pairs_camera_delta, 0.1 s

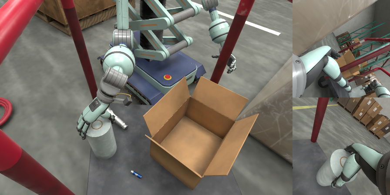R -181 117 677, -1 66 75, -83 41 -37, 96, tips 15 -9 123, 21 110 121, 4 106 125, -13 101 121. L 419 -196 977, -80 30 -52, -57 -64 51, 96, tips 15 12 123, 21 -106 124, 4 -106 125, -13 -107 122. Camera 935, 1 -66 -75

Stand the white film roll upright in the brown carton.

R: position x=+1 y=+1 z=+0 rotation rx=-0.1 ry=-0.2 rz=+0.2 grip=-7 thumb thumb_x=-1 thumb_y=+29 thumb_z=+2 index index_x=-1 index_y=-26 index_z=+6 middle middle_x=+1 middle_y=-21 middle_z=+0 ring ring_x=+1 ring_y=-4 ring_z=+1 | L: position x=+0 y=+0 z=+0
